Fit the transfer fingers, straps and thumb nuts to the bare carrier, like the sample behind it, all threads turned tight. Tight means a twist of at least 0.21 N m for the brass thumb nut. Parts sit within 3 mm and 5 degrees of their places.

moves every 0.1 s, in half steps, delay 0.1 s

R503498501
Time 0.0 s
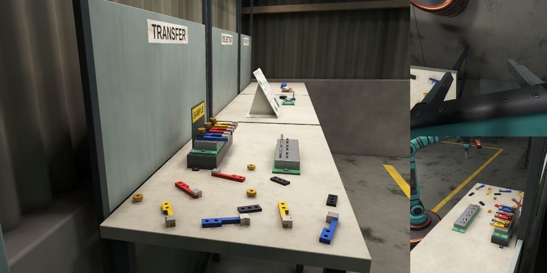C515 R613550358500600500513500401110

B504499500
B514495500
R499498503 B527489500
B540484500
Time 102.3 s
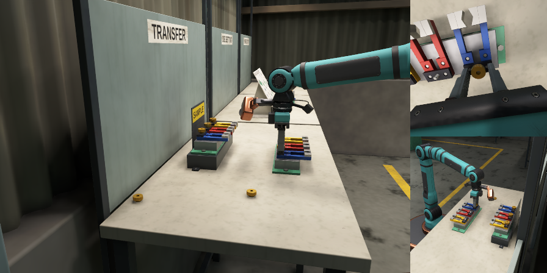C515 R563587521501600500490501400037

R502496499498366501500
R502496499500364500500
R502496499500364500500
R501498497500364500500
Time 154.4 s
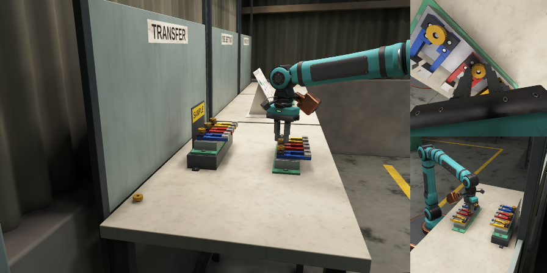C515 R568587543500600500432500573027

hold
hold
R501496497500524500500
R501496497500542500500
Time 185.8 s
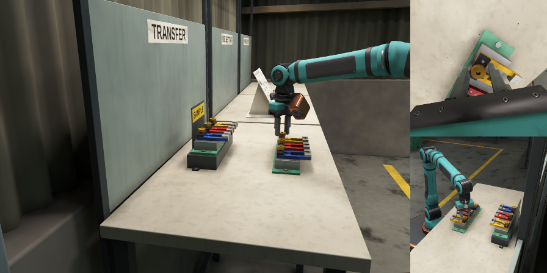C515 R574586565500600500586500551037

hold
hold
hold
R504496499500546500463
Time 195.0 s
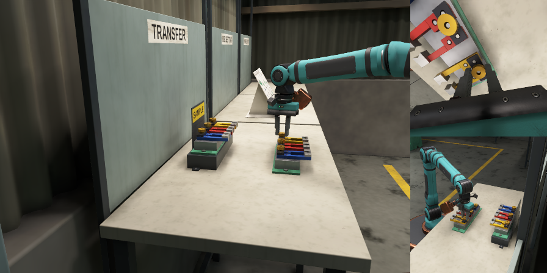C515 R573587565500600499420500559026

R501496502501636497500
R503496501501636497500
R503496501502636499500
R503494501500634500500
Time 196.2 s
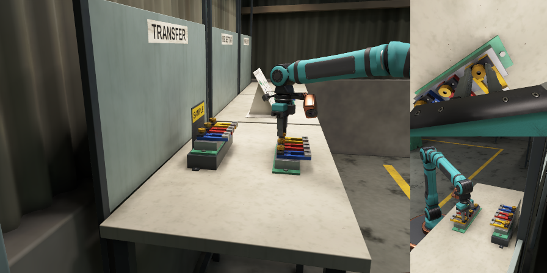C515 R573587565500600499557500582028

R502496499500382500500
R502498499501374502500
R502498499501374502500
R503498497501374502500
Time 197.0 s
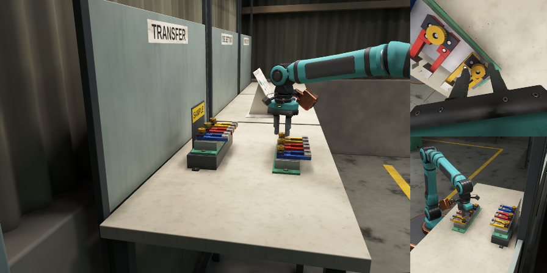C515 R573587565501600499424501564037

R504496499501374502500
R503498497501374502500
R501498497501374502500
R501498497501374502500
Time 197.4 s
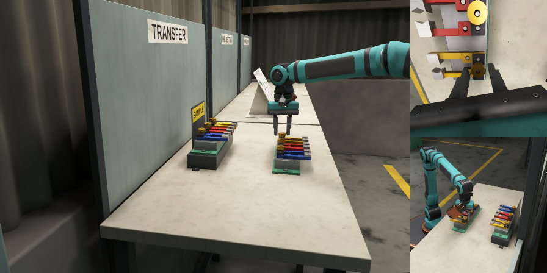C515 R573587565501600499400501492037

R502496499501374502500
R502496499501374502500
R502496499501374502500
R501498497498380501500
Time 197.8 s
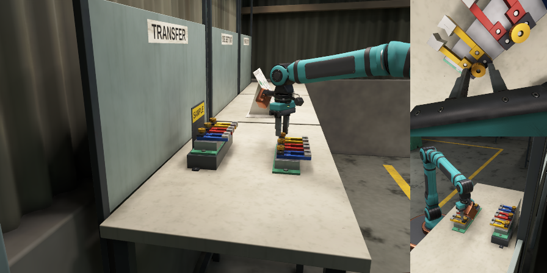C515 R573586565501600500435500424037

R503498497498416501500
hold
hold
hold
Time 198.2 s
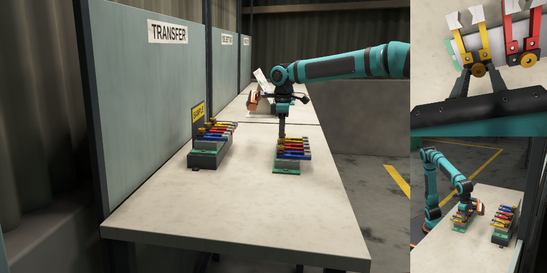C515 R573587565501600499476500403037

hold
R502496499500542500463
R502496499502584499500
R502498499502616499500
R502498499502624499500
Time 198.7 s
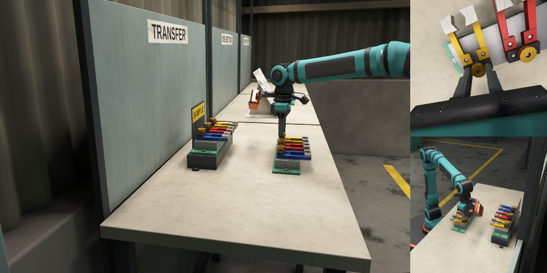C515 R573586565501600499456499410027

R502498499502626499500
R502498499502624499500
R502498499502624499500
R502498499501624497500
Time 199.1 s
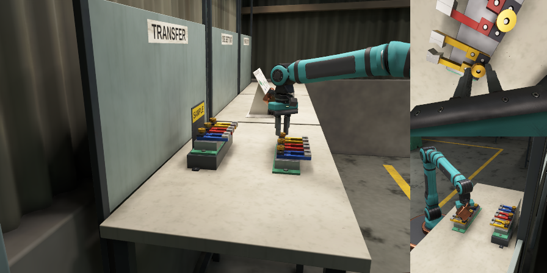C515 R573586565500600499406500466027

R502496499501624497500
R499496498501624497500
R499496498502624499500
R499496498500616500500
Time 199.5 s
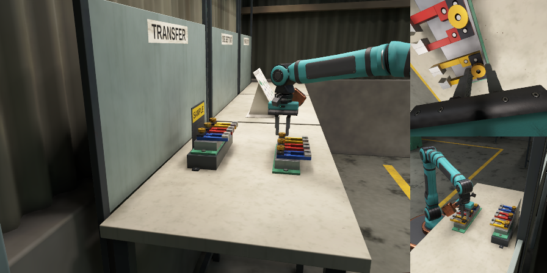C515 R574587565500600500409500541027

R499496498500582500500
R500498500
R500498500500514500500
hold
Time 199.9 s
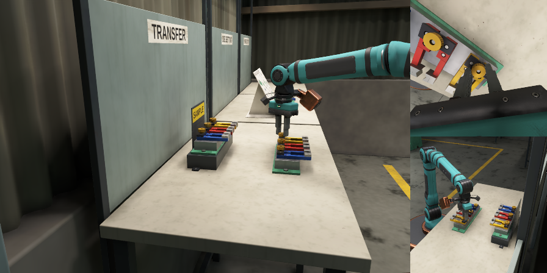C515 R574586565501600500442501582027

hold
R500498500501524502500
R500498500501542502500
R500498500500540500500
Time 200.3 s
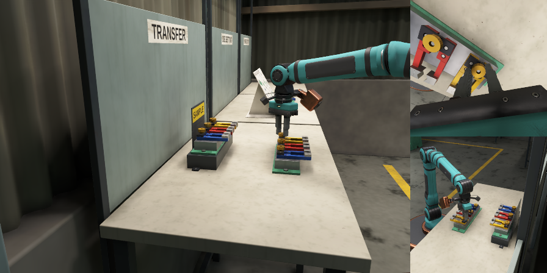C515 R574586565501600499446501584027

R500498500500522500500
hold
hold
hold
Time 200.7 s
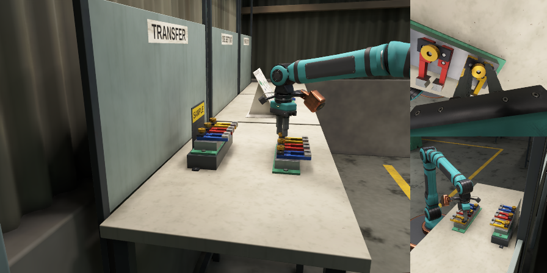C515 R574586565501600499462501592027

R500498500502542499500
R500498500502586499500
R500498500502618499500
R503496501501616502500
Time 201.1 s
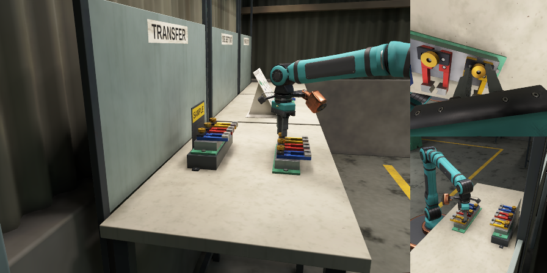C515 R573587565501600499483501599027

R503496501500582500500
R502496499500542500500
hold
hold
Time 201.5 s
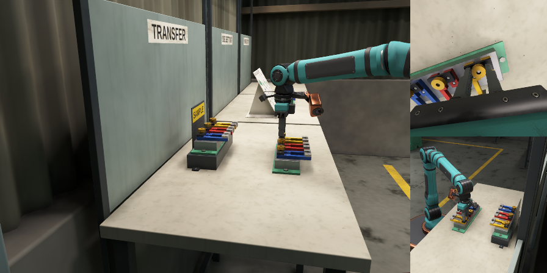C515 R573586565501600499536500593027

hold
R502496499501508502500
R502496499501514502500
R502496499500514500500
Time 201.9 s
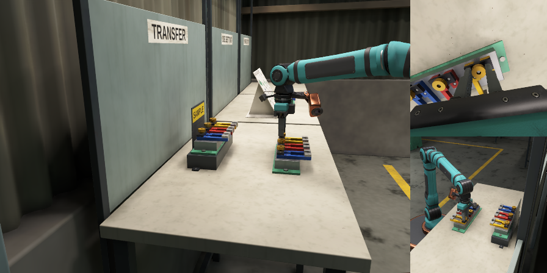C515 R573586565500600499539500592026

hold
hold
hold
R502498499503502501540
R502498499503502501540
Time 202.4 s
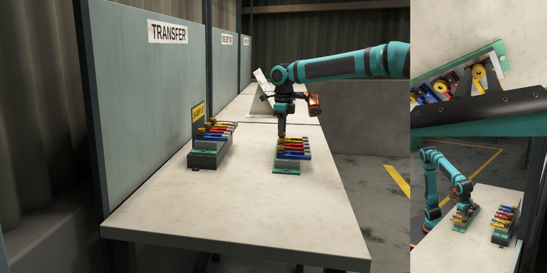C515 R573586565501600499543501590027

R502498499500502500540
R504496499500500500520
R504496499500500500500
hold
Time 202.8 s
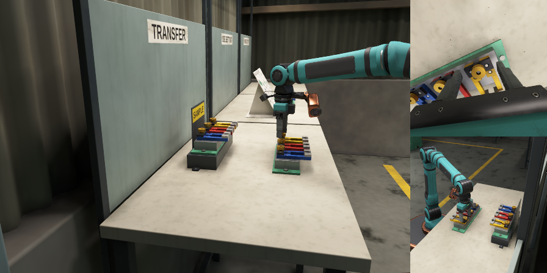C515 R573587565500600499543500590070

R501494497
R501482497
R504462499
R521428493
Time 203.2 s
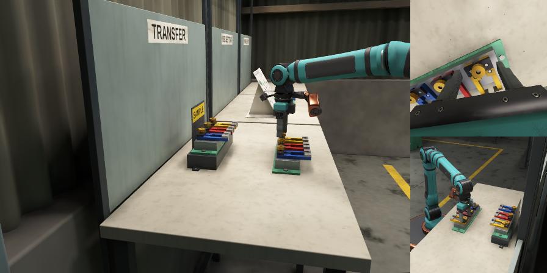C515 R573586565500600500543500590070

R541400489
R568390482
R584398479
R576426481
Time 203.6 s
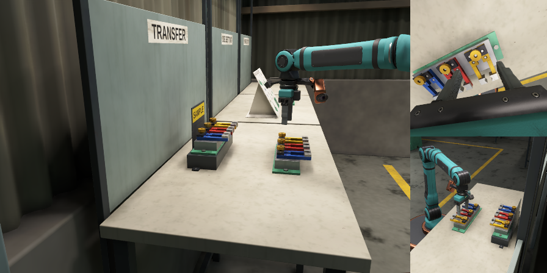C515 R579571564500600500543500590070

R558450485
R531476492
hold
hold
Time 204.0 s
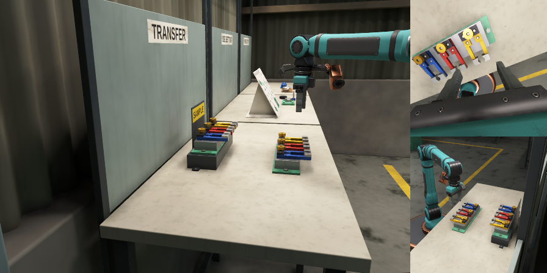C515 R590561561500600500543500590070

hold
hold
hold
R504498499
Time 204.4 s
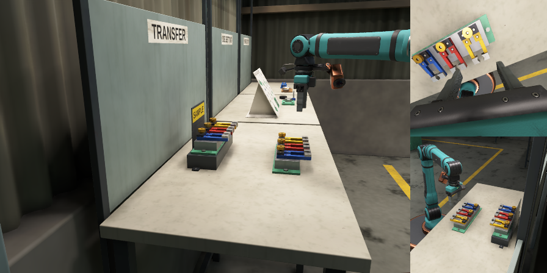C515 R590561561500600500543500590070

hold
hold
hold
hold
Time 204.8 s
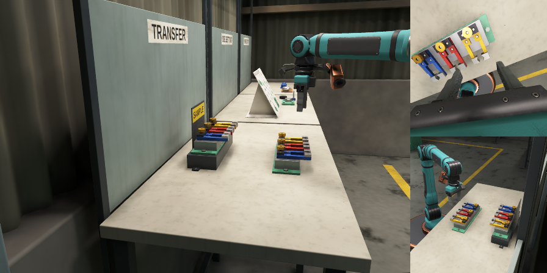C515 R590561561500600500543500590070

done
